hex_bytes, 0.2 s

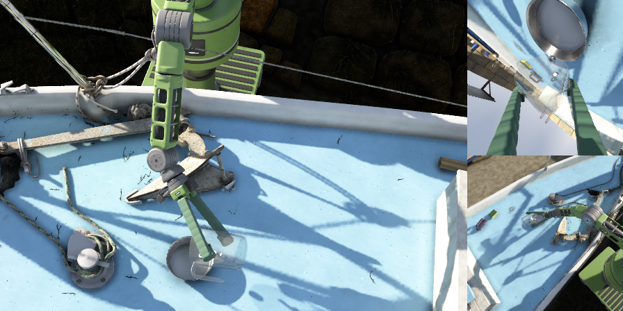R 28 1609 681, 55 38 -75, 40 67 63, 122. Camera 1747, 4 85 53, 100 -5 0

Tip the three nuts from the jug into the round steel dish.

8227C77FA8007F98DB495
